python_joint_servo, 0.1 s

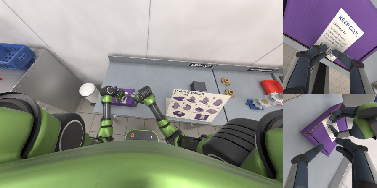R joints -37 -1 111 3 -103 -24, 422 102 157, 33 65 -69, 32 61 73, 30, tips 0 -24 145, 12 23 147, -12 23 147. L joints 8 -11 113 37 -86 114, 422 204 94, 0 0 -100, 49 -87 0, 13, tips 0 15 145, 12 -15 146, -12 -16 146. Torso joints 717. Base. Camera 95 5 902, 44 3 -90, 7 -100 0
right.servo_j([-0.652, -0.025, 1.938, 0.054, -1.806, -0.427])
right.gripper.move(0.030)
right.move_thumb(0.000, -0.024, 0.145)
right.move_index(0.012, 0.023, 0.147)
right.move_middle(-0.012, 0.023, 0.147)
left.servo_j([0.144, -0.192, 1.972, 0.645, -1.497, 1.987])
left.gripper.move(0.013)
left.move_thumb(0.000, 0.015, 0.145)
left.move_index(0.012, -0.015, 0.146)
left.move_middle(-0.012, -0.016, 0.146)
torso.move(0.717)
base.move(0.000, 0.000, 0.000)

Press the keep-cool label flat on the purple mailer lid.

right.servo_j([-0.586, -0.082, 2.012, 0.081, -1.777, -0.476])
right.gripper.move(0.038)
right.move_thumb(0.000, -0.029, 0.146)
right.move_index(0.012, 0.028, 0.147)
right.move_middle(-0.012, 0.028, 0.147)
left.servo_j([0.145, -0.190, 1.960, 0.645, -1.493, 1.983])
left.gripper.move(0.014)
left.move_thumb(0.000, 0.016, 0.145)
left.move_middle(-0.012, -0.015, 0.146)
